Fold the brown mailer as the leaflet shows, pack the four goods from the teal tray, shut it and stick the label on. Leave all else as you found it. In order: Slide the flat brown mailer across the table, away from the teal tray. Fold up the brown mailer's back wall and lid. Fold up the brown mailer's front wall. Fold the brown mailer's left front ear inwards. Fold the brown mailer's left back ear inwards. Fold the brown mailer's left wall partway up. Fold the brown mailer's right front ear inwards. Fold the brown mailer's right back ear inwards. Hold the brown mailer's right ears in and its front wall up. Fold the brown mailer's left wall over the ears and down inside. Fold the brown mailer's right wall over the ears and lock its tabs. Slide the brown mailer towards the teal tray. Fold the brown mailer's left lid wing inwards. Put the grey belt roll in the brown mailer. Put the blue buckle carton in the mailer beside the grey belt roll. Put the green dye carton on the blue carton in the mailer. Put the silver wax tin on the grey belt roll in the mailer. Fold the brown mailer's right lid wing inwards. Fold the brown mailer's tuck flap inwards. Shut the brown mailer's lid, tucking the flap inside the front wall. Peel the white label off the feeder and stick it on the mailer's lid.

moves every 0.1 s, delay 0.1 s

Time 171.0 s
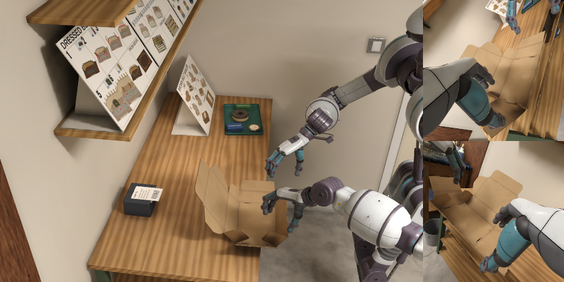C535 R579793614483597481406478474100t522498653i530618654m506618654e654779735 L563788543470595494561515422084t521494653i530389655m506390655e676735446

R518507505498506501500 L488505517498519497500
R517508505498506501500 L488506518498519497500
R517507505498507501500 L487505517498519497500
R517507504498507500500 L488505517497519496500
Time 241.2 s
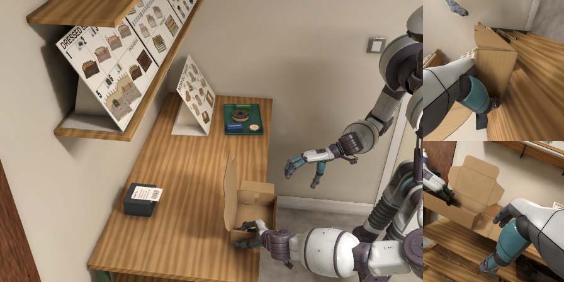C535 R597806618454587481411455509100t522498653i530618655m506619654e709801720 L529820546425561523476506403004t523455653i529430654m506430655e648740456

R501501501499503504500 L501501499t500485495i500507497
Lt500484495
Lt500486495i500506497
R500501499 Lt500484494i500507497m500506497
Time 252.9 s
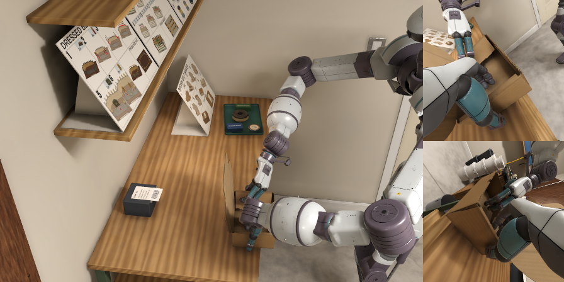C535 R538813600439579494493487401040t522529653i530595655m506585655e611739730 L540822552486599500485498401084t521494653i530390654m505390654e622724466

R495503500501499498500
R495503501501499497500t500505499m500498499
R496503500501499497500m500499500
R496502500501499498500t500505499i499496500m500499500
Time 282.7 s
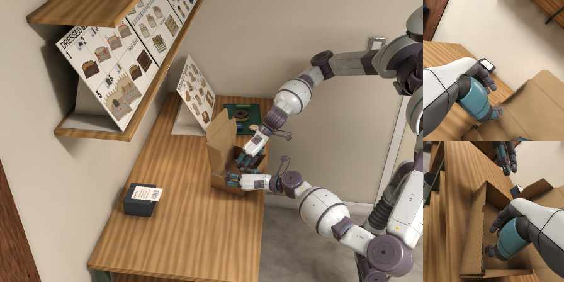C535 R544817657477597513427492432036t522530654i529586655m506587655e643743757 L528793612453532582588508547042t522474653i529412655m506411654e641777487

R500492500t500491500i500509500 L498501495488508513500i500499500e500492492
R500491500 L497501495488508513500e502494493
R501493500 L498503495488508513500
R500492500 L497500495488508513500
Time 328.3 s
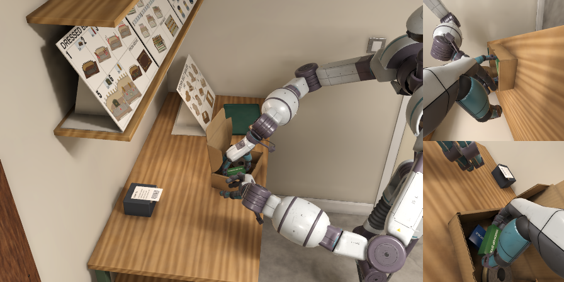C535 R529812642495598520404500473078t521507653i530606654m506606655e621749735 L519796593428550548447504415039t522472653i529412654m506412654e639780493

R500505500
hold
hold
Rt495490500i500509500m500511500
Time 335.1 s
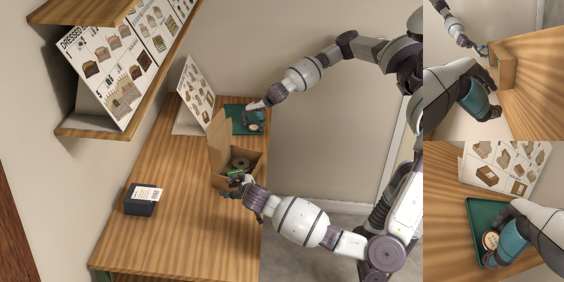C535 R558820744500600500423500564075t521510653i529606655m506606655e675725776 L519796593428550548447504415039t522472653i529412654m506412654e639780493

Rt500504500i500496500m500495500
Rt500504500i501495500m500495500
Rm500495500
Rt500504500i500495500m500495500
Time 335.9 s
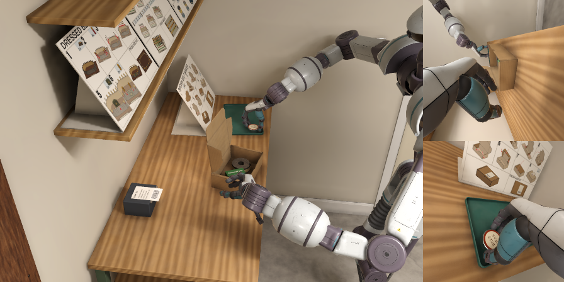C535 R558820744500600500423500564054t522520653i530595655m506593655e675725776 L519796593428550548447504415039t522472653i529412654m506412654e639780493

Rt500499500i500499500m500495500
Rt500505499i500497499m500499499
Rt501515498i500491498m500497499
Rt501525496i500486497m500495498
Rt502525495i499485497m500493498
Rt502525495i499483497m500491498
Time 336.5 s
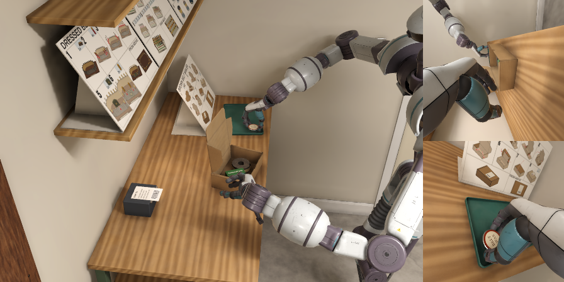C535 R558820744500600500423500564048t522522653i530591655m506590654e675725776 L519796593428550548447504415039t522472653i529412654m506412654e639780493

hold
hold
R500489500
R500478500
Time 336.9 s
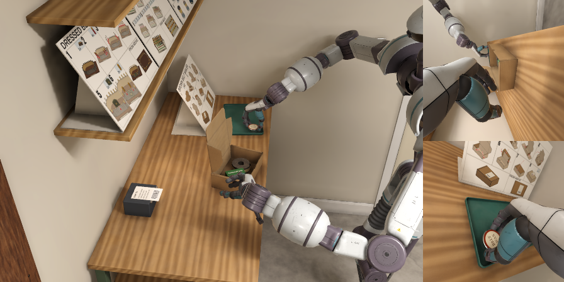C535 R558820744500600500423500564048t522522653i530591655m505590655e675725776 L519796593428550548447504415039t522472653i529412654m506412654e639780493

R499469498500499500500
R501469494500498499500
R501469486500495500500
R503473479500491500500
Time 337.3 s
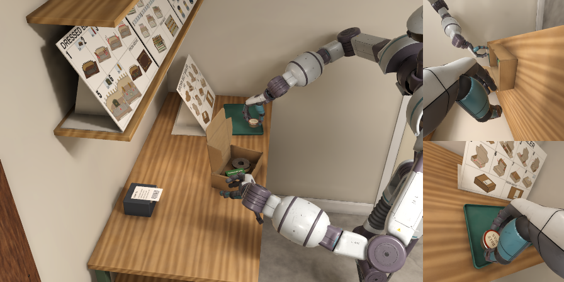C535 R558809743500600500422500563048t522522653i530591655m505590655e677721778 L519796593428550548447504415039t522472653i529412654m506412654e639780493

R504481468500487500500
R505487460500484499500
R506491454499482499500e496498500
R506493452499481500500e494499499
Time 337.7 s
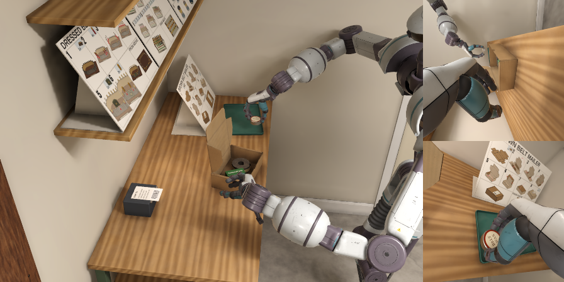C535 R559801731500600501413499550048t522522653i530591655m505590655e678719778 L519796593428550548447504415039t522472653i529412654m506412654e639780493

R506494452499481500500
R507494452499481500500
R507493452499481500500
R506493451499481500500
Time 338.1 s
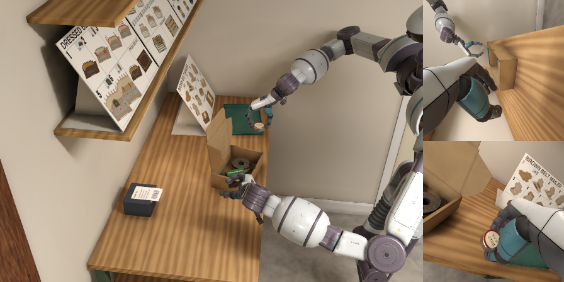C535 R562798711500600500403500525048t522522653i530591655m505590655e675720778 L519796593428550548447504415039t522472653i529412654m506412654e639780493

R505494451499481499500
R502495452499482499500e481508493
R498497452499484500500e476510490
R492498452500485500500
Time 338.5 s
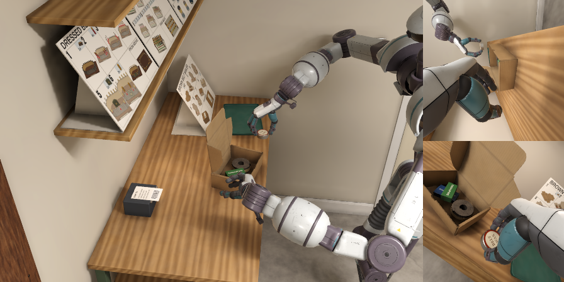C535 R564796691500600500400500498048t522522653i530591655m505590655e669723775 L519796593428550548447504415039t522472653i529412654m506412654e639780493

R486500452500487500500
R481501453499488500500
R477502457499490500500
R474502463499492500500e464513478
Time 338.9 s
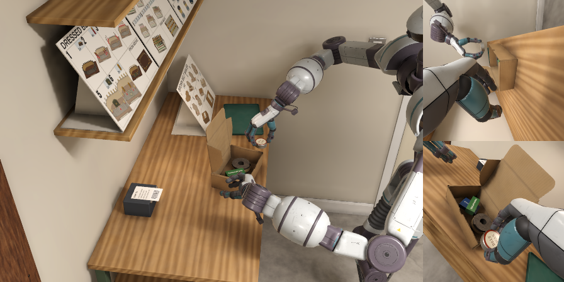C535 R559795672500600500402500479048t522522653i530591655m505590655e656730769 L519796593428550548447504415039t522472653i529412654m506412654e639780493

R471503473500494500500e468509479
R467503484500496500500e473506482
R464504496e479504485
R465505503499499500500
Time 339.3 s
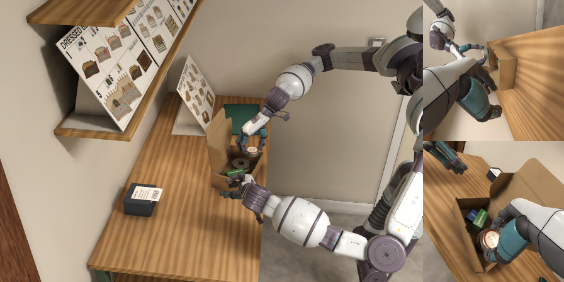C535 R547796660500600500405500470048t522522653i530591655m505590655e642735760 L519796593428550548447504415039t522472653i529412654m506412654e639780493

R476503504
R490500503500500501500
hold
hold
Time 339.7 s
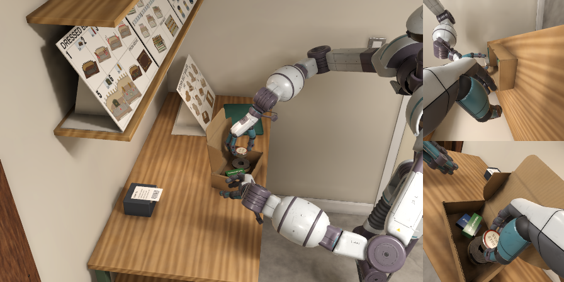C535 R537798661501600500405501469048t522522653i530591655m505590655e638735757 L519796593428550548447504415039t522472653i529412654m506412654e639780493

hold
hold
R501513500500499500500
R502525500
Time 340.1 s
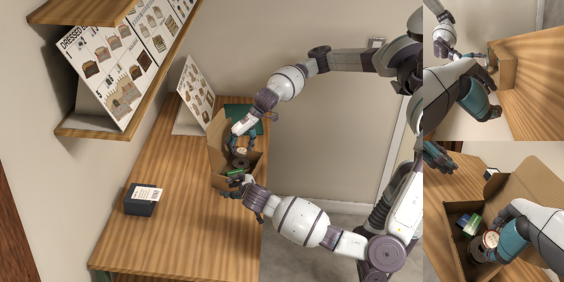C535 R537798662500600500405500469048t522522653i530591655m505590655e638736757 L519796593428550548447504415039t522472653i529412654m506412654e639780493

R502530500500499500500
R501524500
R500517500
R501513500
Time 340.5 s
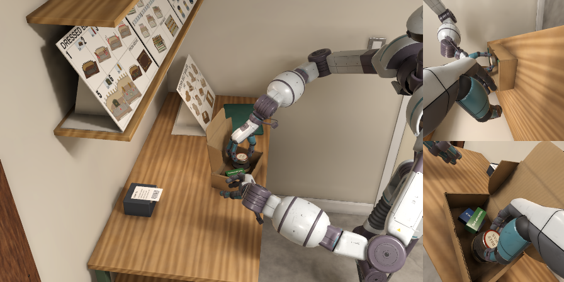C535 R537807662500600500405500468048t522522653i530591655m505590655e639740756 L519796593428550548447504415039t522472653i529412654m506412654e639780493

R500506500
hold
hold
R500500501t501524495m501491497
hold
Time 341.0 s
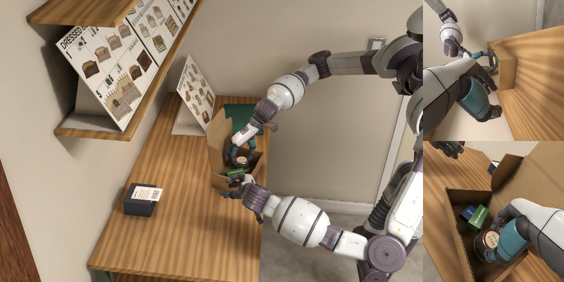C535 R537811661500600500405500468048t522522653i530591655m505590655e639741755 L519796593428550548447504415039t522472653i529412654m506412654e639780493

hold
Rt496493499i500508500m500508500
Rt495484499i500510500
Rt496483499i499511500m500508500
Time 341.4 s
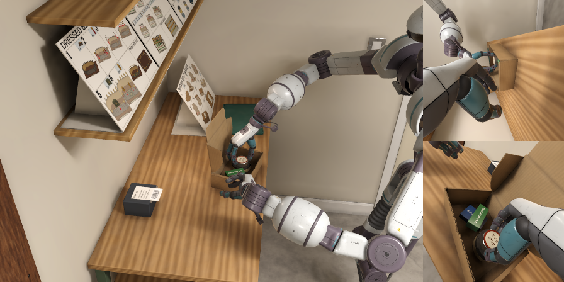C535 R537811662500600500405500468049t521521653i530592655m506591654e639741755 L519796593428550548447504415039t522472653i529412654m506412654e639780493

Ri500508500m500508500
Rt500501500i500502500m500503500
Rt501508501i500499500
Rt501509501i500497500m500498500
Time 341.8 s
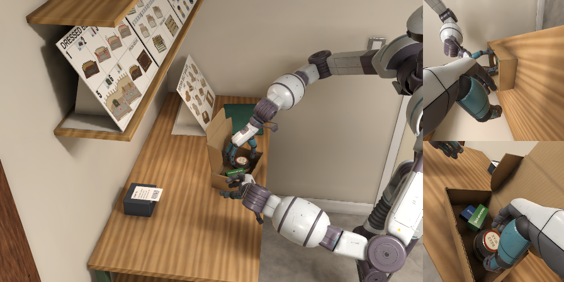C535 R537811662500600500405500468074t517508652i530603655m506601654e639741755 L519796593428550548447504415039t522472653i529412654m506412654e639780493

Ri500498500
hold
hold
Rt500501500
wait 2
R500486500t504497500i500503500m500505500 L504500502500498500500
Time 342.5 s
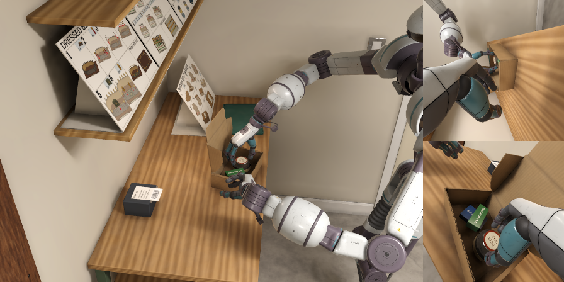C535 R537811662500600500405500468064t518515653i530601655m506599654e639741755 L519796593428550548447504415039t522472653i529412654m506412654e639780493

R502472500500500501500e499486507 L507500504500495500500
R507464501499499503500t503497500 L510499506500495500500
R515469502498498505500 L509499507500496500500
R521473505496498508500 L508499510500497500500
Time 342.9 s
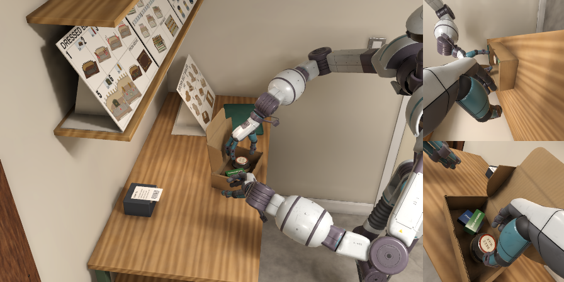C535 R538802662498600500405498468071t521513653i530603655m506604654e640737758 L521796594426550544451504413039t522472653i529412654m506412654e641781492

R525478507494499510500 L507500512
R525485510492502510500 L506501513
R522489511491506509500 L504501512
R514493513490510507500 L503501511
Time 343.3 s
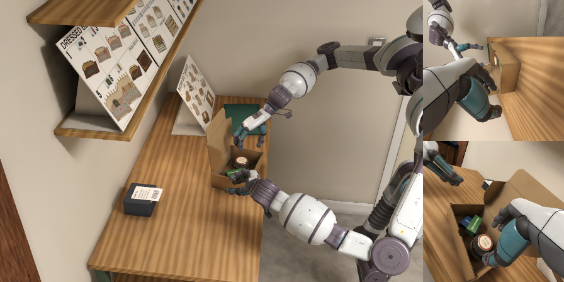C535 R547793664485599493407484468071t521512653i530604655m506604654e653734766 L524796598425550542453504412039t522472653i529412654m506412654e643782492

R507497513489513504500 L502501509
R503500514489515502500 L501502509
R502500515489515502500 L501501509
R502499515489515502500 L502501510
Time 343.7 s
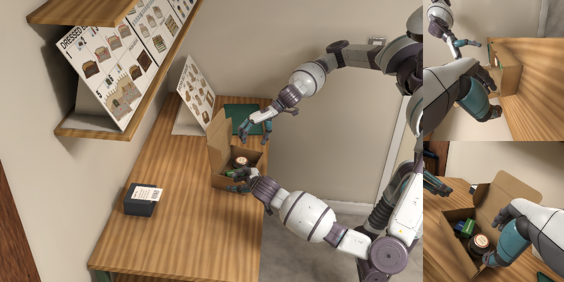C535 R551790670475595481404473490071t521512653i530604655m506604654e666735771 L525797603425550542453504412039t522472653i529412654m506412654e642783494

R503499515488516502500e517502504 L503501509
R503500515488516502500 L502502509
R503500515489516502500 L502502509
R502500515489516502500 L502503509
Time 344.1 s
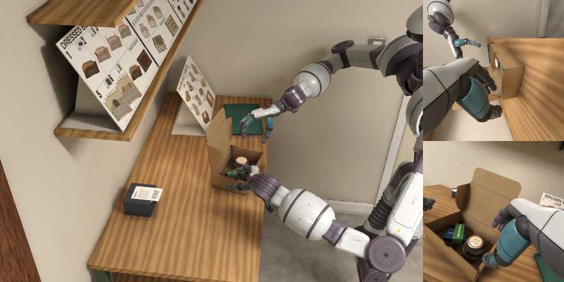C535 R552790675469591472405471513071t521512653i530604655m506604654e672736772 L526797606425550542453504412039t522472653i529412654m506412654e642784496

R502499514489516502500 L501502509
R502500514489516502500 L501501509e501506508
R503500514489516502500 L502501509e501506508
R503500515489516501500 L502502509e501504506
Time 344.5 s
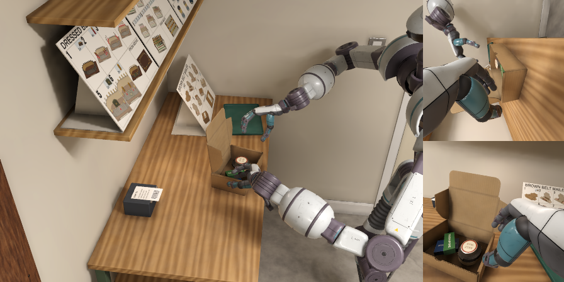C535 R552789680460585466411473538071t521512653i530604655m506604654e677738772 L527798610425550542453504412039t522472653i529412654m506412654e641785498

R503499514489515501500 L501501509e499502504
R502499514489515502500 L501501509e499502504
R503501513489516502500 L502503509e500503504
R502499513489516502500 L502501509e500503505
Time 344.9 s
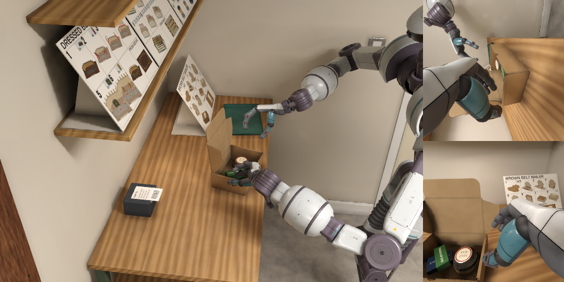C535 R553789686450578462423480560071t521512653i530604655m506604654e681740773 L527799613425550542453504412039t522472653i529412654m506412654e641787500

R502499513489516502500 L502501510e500503505
R502500513489516501500 L502502510e499502504
R503500513489516501500 L502502509
R502499513489516502500 L501501508500500501500
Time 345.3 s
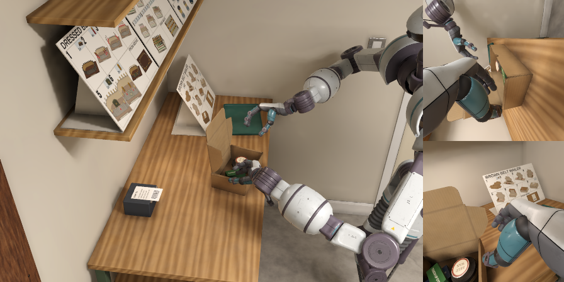C535 R554788692439570463441491580071t521512653i530604655m506604654e685744771 L528799618425550542453504412039t522472653i529412654m506412654e640788503

R502500512490514502500e502507497 L502501508
R502500507494509501500 L502501506
R501500503498504500500
R500500500
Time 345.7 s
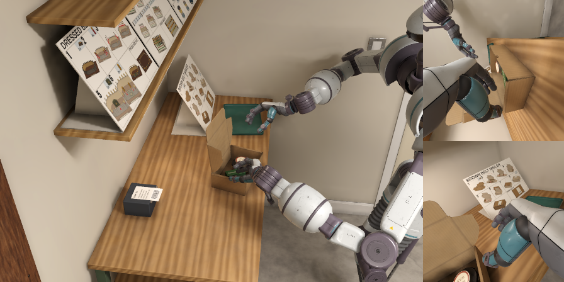C535 R554788697432564465454500589071t521512653i530604655m506604654e685746771 L529800620424550542453504412039t522472653i529412654m506412654e640789504

hold
L500501500
hold
Rt500503500i500499500m500498500 L498502501
Rt500506500i500496500m500495500 L491512505
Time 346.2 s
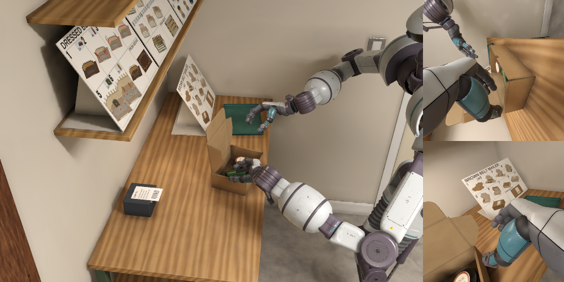C535 R554788697431564466455500589071t521512653i530604655m506604654e685746771 L529800620424550542453504412039t522472653i529412654m506412654e640789504

Rt500509500i500492500m500492500 L483523510
Rt500511500i500490500m500490500 L478527513
Rt500499500i500499500m500499500 L477523513
R498500501t500506499i500496499m500498499 L479518511
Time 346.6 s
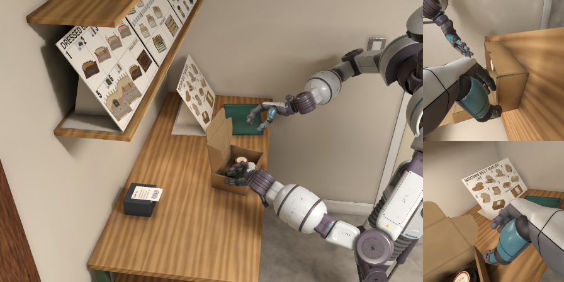C535 R554788697432564466455500589055t521521653i530596655m506596654e685746771 L523807624424550543453504412039t522472653i529412654m506412654e637790510

R497501501499500501500t500499500i500497500m500498500 L483514510
R493502502498499504500t500504500i500495500m500495500 L488509506
R488504503497498506500t500503500i500497500 L492505504
R485505504496498507500t500507499i500496499 L495504502
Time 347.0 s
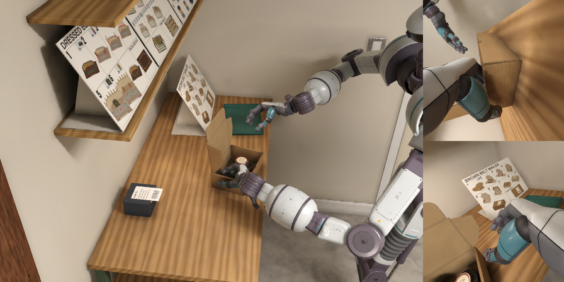C535 R553788697430562465455500589049t521523653i530592655m506593654e685747770 L516813628424549542453504412039t522472653i529412654m506412654e633791517

R484504504495498508500t501515498i500490498m500496499 L496502503
R483505505495498508500t500500501i500500501m500499500 L497502502
R483506505496498508500t500496501i500503501 L497502502
R483505504496498508500 L497502502
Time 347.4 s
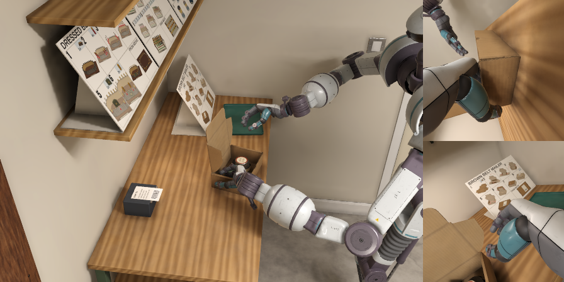C535 R546789699426553459452501588033t522533652i530585654m506589654e687750769 L514814629424550542453504412039t522472653i529412654m506412654e632791519

R484505504495498508500 L497502502
R484505504495498508500e507524487 L497503502
R483505504495498508500e510532481 L496502502
R483506504496499508500e511537477 L496502502
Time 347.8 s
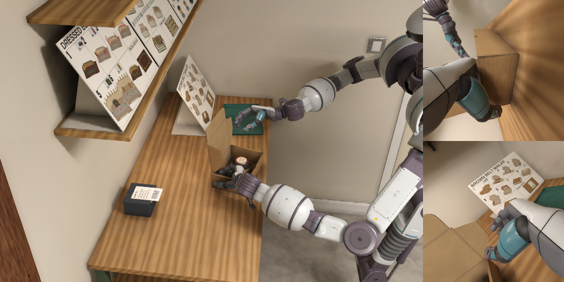C535 R539791700422542454449501586043t522526653i530590655m506590654e688756766 L513815629424550542453504412039t522472653i529412654m506412654e631791520

R484504504496499508500e510535476 L497501501
R490504503497499505500 L499503501
R496501502499500503500
hold
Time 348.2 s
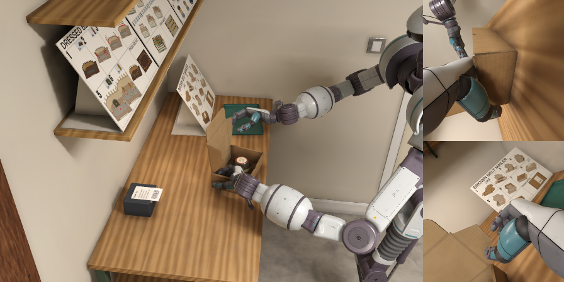C535 R533792701420532450447501585043t522526653i530590655m506590654e691768758 L511816630424550542453504412039t522472653i529412654m506412654e630790522

hold
hold
hold
R499500496e500506496 Lt500499500i500501500m500502500
R499500493e501511492 Lt500496500i500504500m500505500
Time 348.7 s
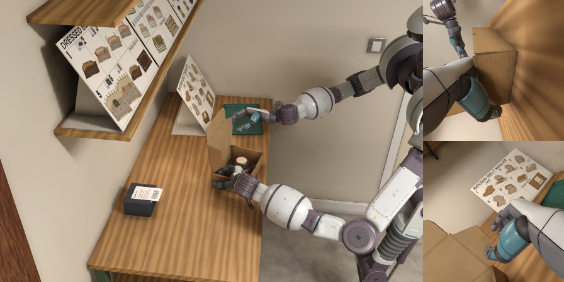C535 R532792702419531450448500585043t522526653i530590655m506590654e692769757 L511816630424550542453504412039t522472653i529412654m506412654e630790522

R499500491e501513490
R498499492e501512490 Lt500496500i500504500m500505500
R498500492e501512489 Lt500497500i500504500m500505500
R499501493e501513489 Lt500497500i500504500m500505500
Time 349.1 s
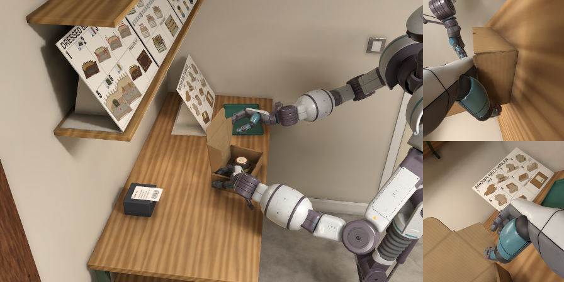C535 R532792699419531450447500585043t522526653i530590655m506590654e692773754 L511816630424550542453504412031t522468653i529416654m506417654e630790522

R499500492e501513488 Lt500497500i500504500m500505500
R499501492e501512489 Lt499497500i500504500m500505500
R498498492e499509491 L499500500t499497500i500504500m500505500
R498501492 L500504500t500496500i500505500m500505500
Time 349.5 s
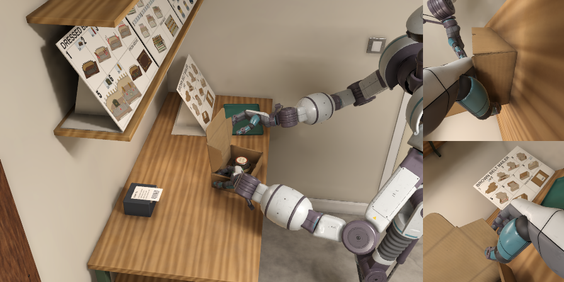C535 R531792696419531450448500585043t522526653i530590655m506590654e692778749 L511816630424550542453504412022t522465653i529421654m506423655e630790522

R498502492 L501507500t500496500i500505500m500505500
R498500493 L500505500t500496500i500505500m500505500
R499500496 Lt500496500i500505500m500505500
L500504500t500501500i501505500m500505500
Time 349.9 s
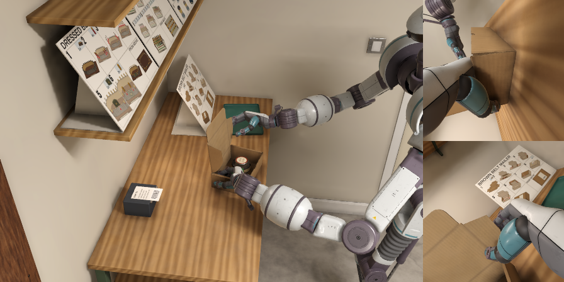C535 R531792692419531450448500585043t522526653i530590655m506590654e691781747 L511817630424550542454504412012t521460653i529427655m506430655e630791522

R500500500 Li501505500m500505500
Li500505500m500500499
Lt501498500i500501500m500502499
L499504500t501487497i499506497m500505498
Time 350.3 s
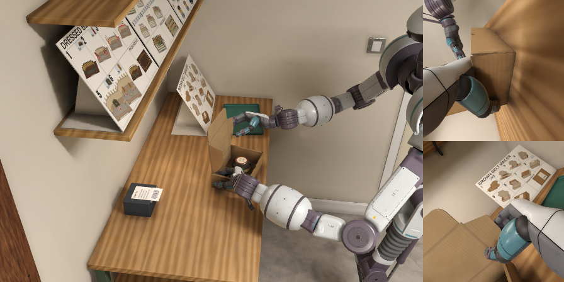C535 R531792692419531450448500585044t522526653i530590655m506590654e691781747 L512818630425551542453504412008t521462653i530432655m506433655e630790522

L499505500t503476493i499513494m501509496
L499506500t503471489i499517492m501511495
R499500500 L500506500
L500506500t504472490i500517493m501512495
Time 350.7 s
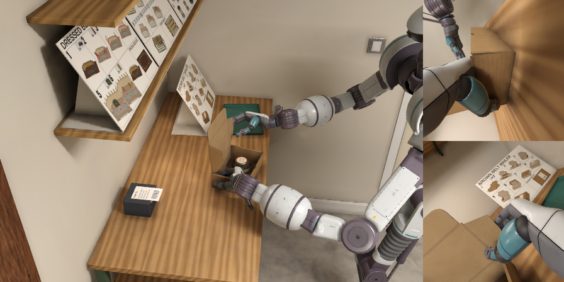C535 R531792692419531450448500585044t522526653i530590655m506590654e691781747 L511818630425552542454504411004t521458653i529434654m506434655e630790522

hold
Lm501512494
hold
R499500498500503500500
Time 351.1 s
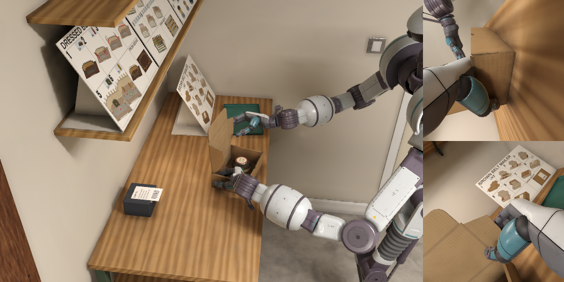C535 R531792692419531450448500585043t522526653i530590655m506590654e691781747 L512818630425551542454504411003t521458653i531435654m506434655e630790522

R500500495500510500500
R500500492500516500500e496530465
R500499490500519500500e493534457
R500498490500520501500e490533454
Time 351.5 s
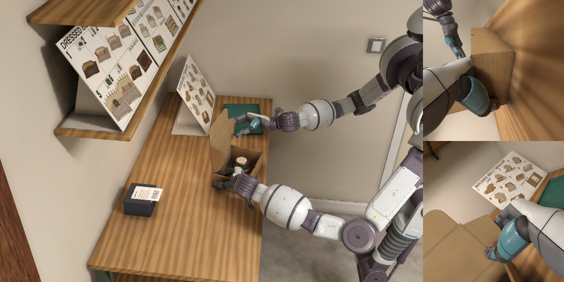C535 R531793691414531460458500591044t522526653i530590655m506590654e690787739 L512818630425551542454504411003t521458653i531435654m506434655e630790522

R500500490500520500500
R499500491500520500500
R498500491500519500500
R498499491500519501500i500498500e481520452
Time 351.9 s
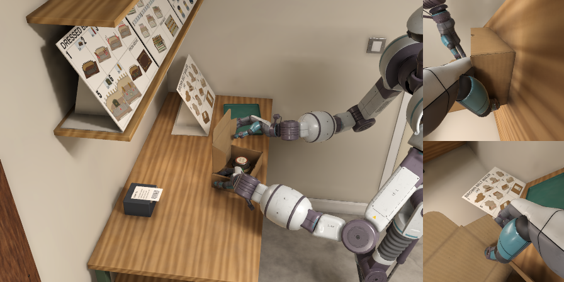C535 R531792689406531487487500599044t522526653i530592655m506590654e685802716 L512818630425551542454504411003t521458653i531435654m506434655e630790522

R499499491500520500500e479517453
R500500490501520500500i500496499
R500500489501520500500
R501500488500519500500i501495499
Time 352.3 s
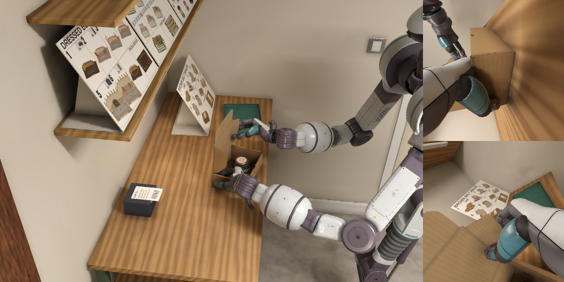C535 R532792688405531509510500600045t522526653i530593655m506591654e679806703 L511818630425551542454504411003t521458653i531435654m506435655e630790522

R501500486500519500500
R502500483500516500500i500495500e479503462
R503500478500510500500i500495500
R503500477500501500500m500499500
